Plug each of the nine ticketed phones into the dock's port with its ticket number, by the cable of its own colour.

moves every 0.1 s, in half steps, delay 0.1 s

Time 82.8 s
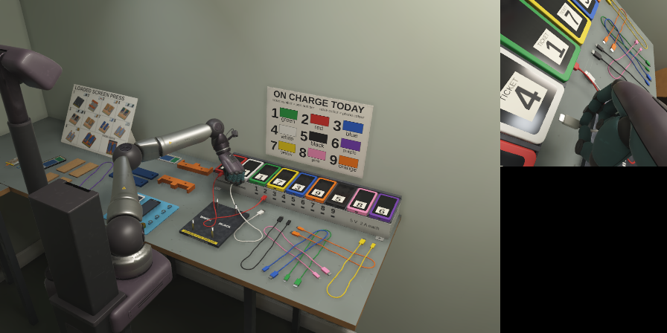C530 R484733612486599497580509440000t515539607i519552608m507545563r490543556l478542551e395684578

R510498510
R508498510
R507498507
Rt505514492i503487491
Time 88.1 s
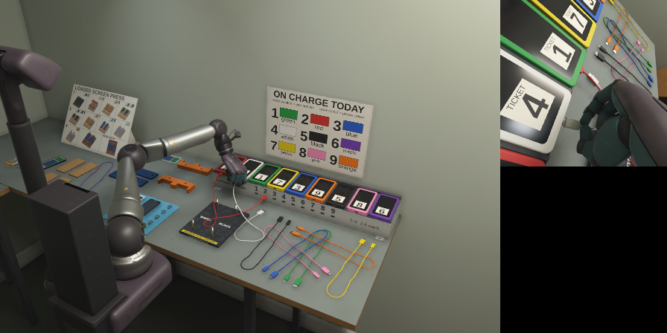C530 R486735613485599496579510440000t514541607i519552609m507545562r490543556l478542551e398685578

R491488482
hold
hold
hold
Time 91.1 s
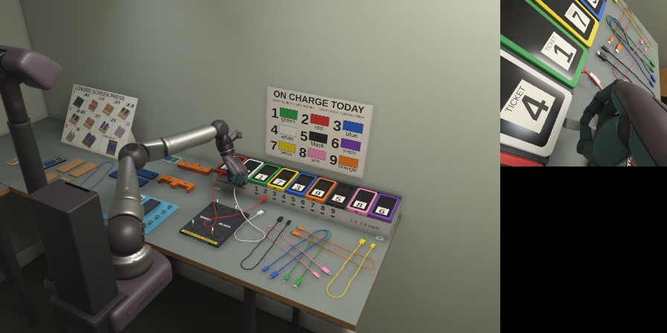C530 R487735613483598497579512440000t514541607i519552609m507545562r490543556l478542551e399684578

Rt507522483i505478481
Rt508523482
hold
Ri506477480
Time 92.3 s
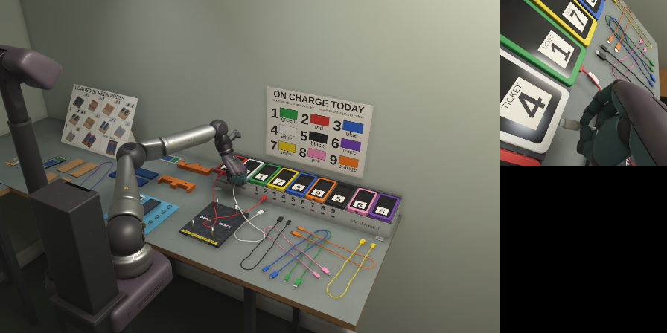C530 R486734612483599498579512440000t514541607i519552609m507545562r490544556l478542551e397683578

hold
hold
hold
R500498498498506500500
R498498498496514497500
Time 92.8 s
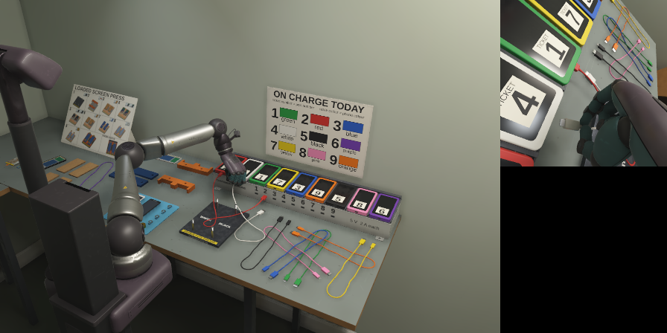C530 R485733611483599498579512440000t514541607i519552609m507545562r490544556l478542551e396683577

R496500499493522495500
R494500499493524495500
R494500501492522497500
R496498499494518497500
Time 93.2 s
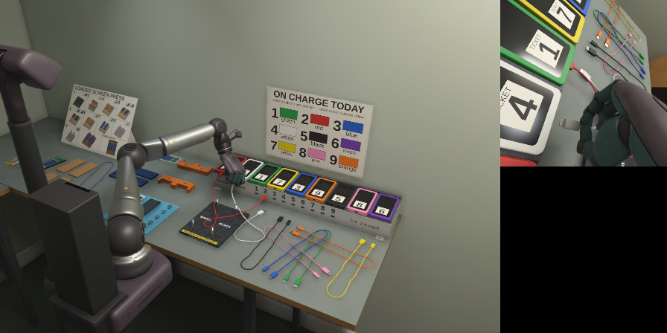C530 R485733611485599496572508431000t514541607i519552609m507545562r490544556l478542551e399685578

hold
hold
R500500498
Re504510503
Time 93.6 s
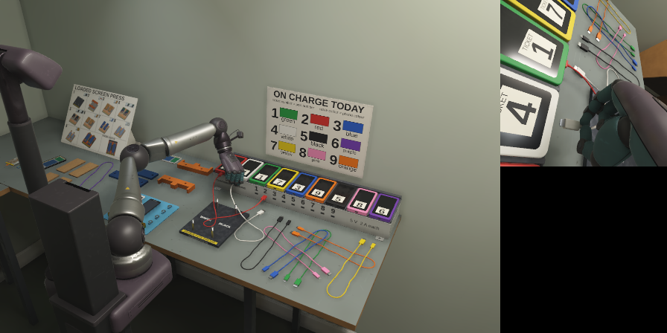C530 R484733611486599495568505426000t514541607i519552609m507545562r490544556l478542551e400686579

hold
hold
hold
R503496505500500502500
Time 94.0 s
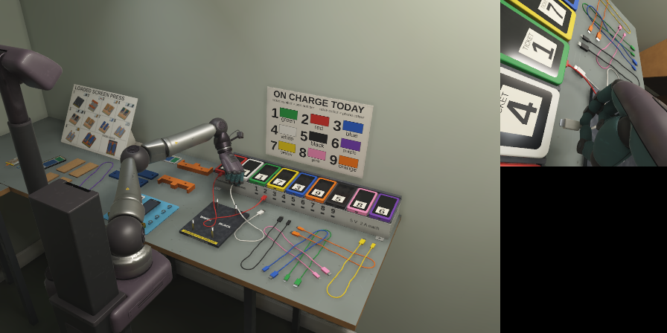C530 R484734611486599494567505426000t514541607i519552609m507545562r490544556l478542551e400687579

R504496509
R508496514502500502500
R508498512
R506498509
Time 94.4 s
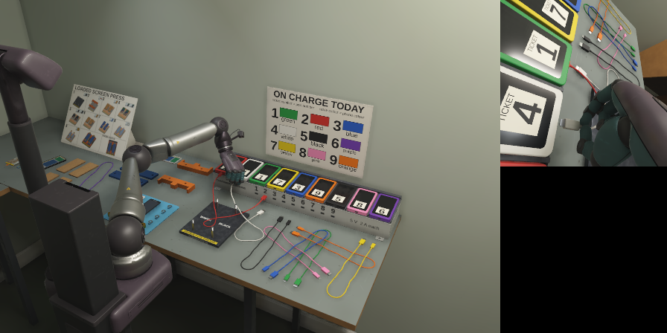C530 R485733613485599494567506426000t514541607i519552609m507545562r490544556l478542551e403687579

R507498507
R504498509t507522483i505478481
Rt508523482i506477480
hold
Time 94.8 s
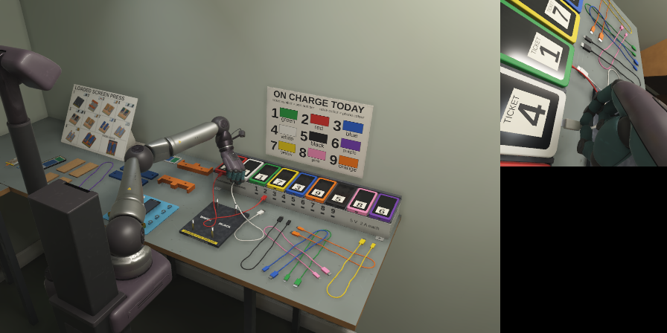C530 R485733613485599495567506426000t513541607i519552609m507545562r490544556l478542551e404687579

hold
R502498498
R497498491
R495498483
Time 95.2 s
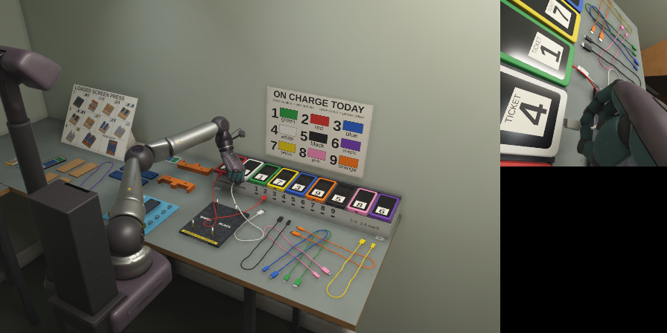C530 R485733613485599495567507426000t513541607i519552609m507545562r490544556l478542551e403686579

R494498479
R495498481
hold
hold
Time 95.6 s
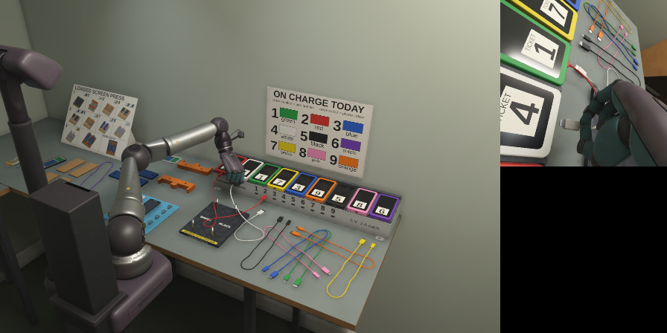C530 R484733611485599495567507426000t514541607i519552609m507545562r490544556l478542551e401686579

hold
R500500500498506500500
R501502506496510497500
R502502511496510497500
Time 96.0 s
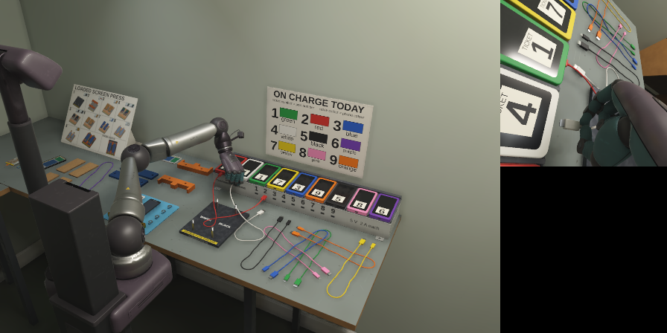C530 R484734611485599494566506425000t514541607i519552609m507545562r490544556l478542551e402686579

R506502511
R506500511
R506498509
R505498505t507522484i505479482
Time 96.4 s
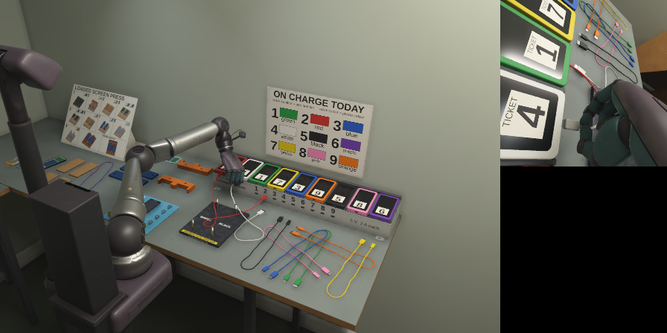C530 R485734613486599494564504423000t514541607i519552609m507545562r490544556l478542551e404687579

Rt506518487i504482485
Rt507520485i505480483
Rt507522483i505478481
R502498502t508523482i506477480
hold
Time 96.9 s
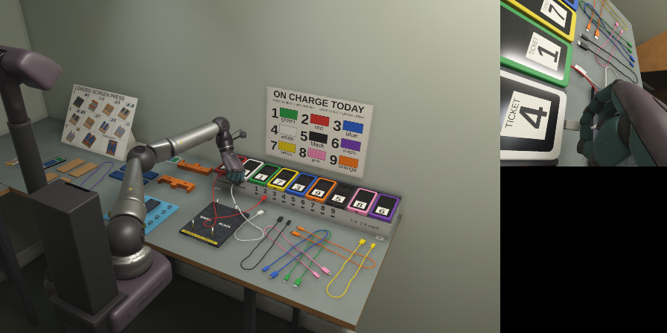C530 R485734614486599494563504423000t514541607i519552609m507545562r490544556l478542551e405687579

R503498505
R506496509
R506496511
hold
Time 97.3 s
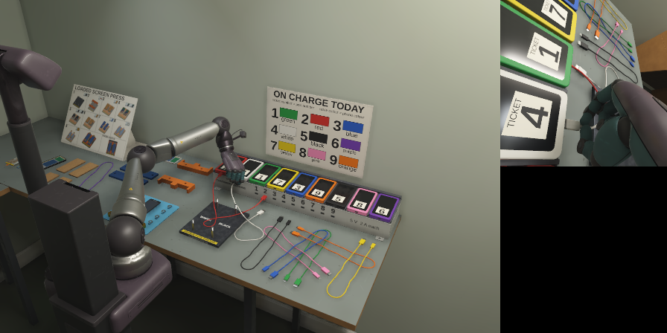C530 R485734614486599494563504423000t514541607i519552609m507545562r490544556l478542551e406687579

R504498503
R501498496
R499498494
hold
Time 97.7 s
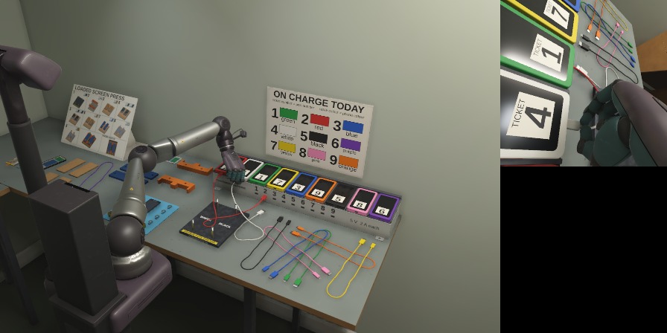C530 R485734615486599494564504423000t514541607i519552609m507545562r490544556l478542551e407687579

hold
Rt507522484i505479482
Rt506518487i504482486l500500499
Rt505514491i503486490m500501499r499500499
R500498498t505512492i502488491m500500499
Rt505507494i502493493m500499502r500499502l501499501
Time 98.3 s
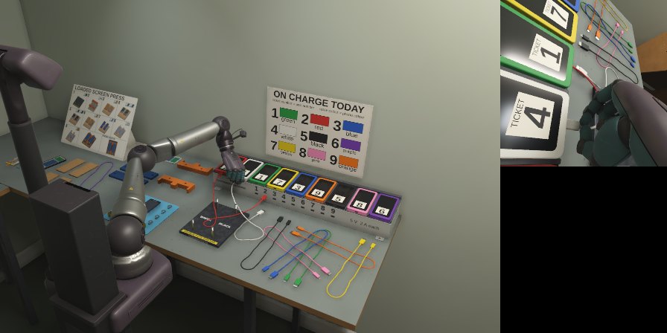C530 R485734615486599494564504423000t514540607i519552609m507546562r490544555l478542550e406687579

Rt504499497i500502497m500499506r500498504l501498505
Rt503493500i497509499m500499508r500498506l501497506
Rt502491502i495510500r500498509l501498507
Rt502492502m499500506
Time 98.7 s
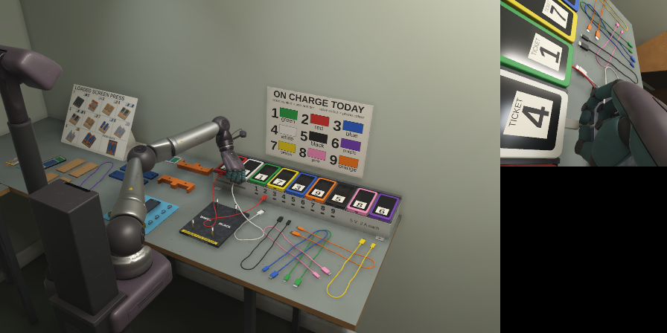C530 R485734614486599494564504423000t516537606i519558607m507544568r490541560l478539555e406687579

Rt502494500m499500505
Rt501498499m500499503l500500501
Rt500501499i500499500m500500502l500500501
Rt499502500
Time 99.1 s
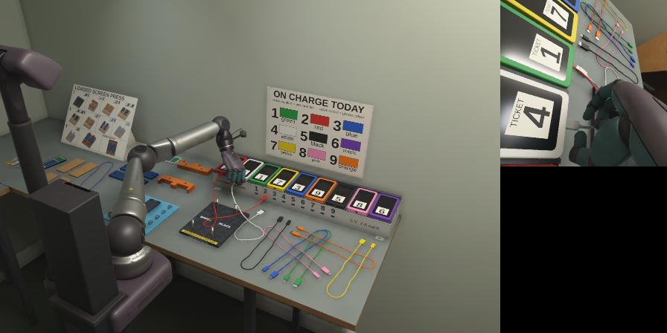C530 R485734615486599494564504423007t518531607i518562608m506543574r490540566l478539559e406687579

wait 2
R501498496500500498500
R501492496504500491500
R501484492509500481500e460506499
R512470480510500477500e452504495
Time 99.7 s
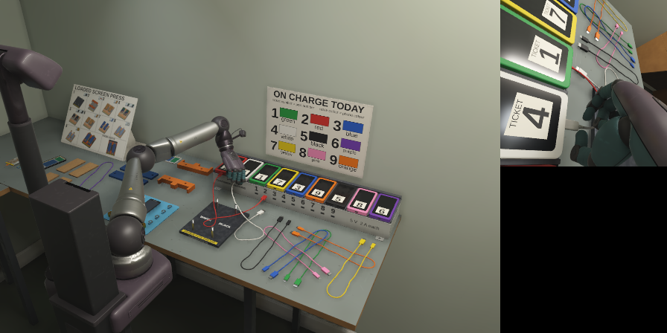C530 R485733614490599496564503423006t517532607i518562608m506544574r490540566l478539560e403687579

R525464462510498479500
R546470435506496487500
R563484412503494492500
R572494397500494498500e502492498
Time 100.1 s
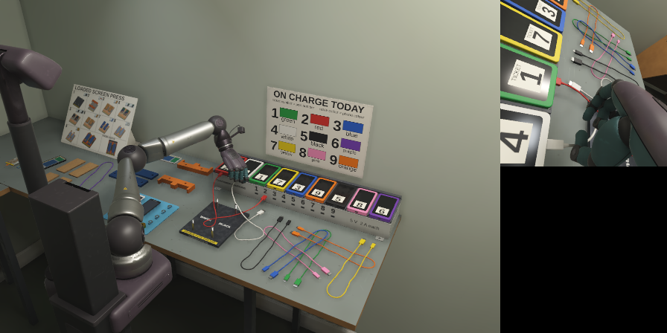C530 R492728606499600500566501424006t517532607i518562608m506544574r490540566l478539560e397686578

R574502396500494498500e510494500
R566514406500494500500e518502503
R555528421
R542546438498496500500
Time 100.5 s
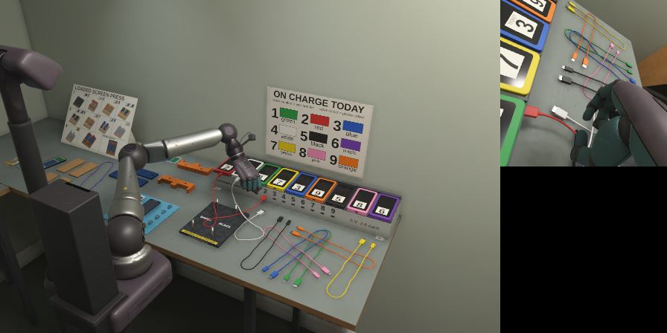C530 R504730590499600500568501427006t517532607i518562608m506544574r490540566l478539560e400685578

R531558455
R520562469
R512558480
R506540487
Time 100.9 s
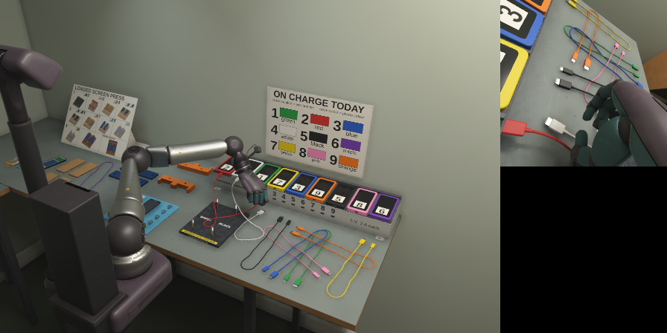C530 R508739584500600500569500428006t517532607i518562608m506544574r490540566l478539560e401688579

hold
hold
hold
hold
R513508482502498500500
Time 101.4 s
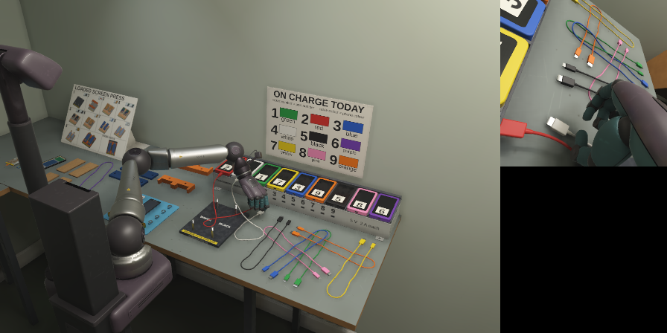C530 R508743583500600500569500427006t517532607i518562608m506544574r490540566l478539560e401690579

R526518468502496500500
R529532465e518512503
R519538475500496500500e511522504
R501534494
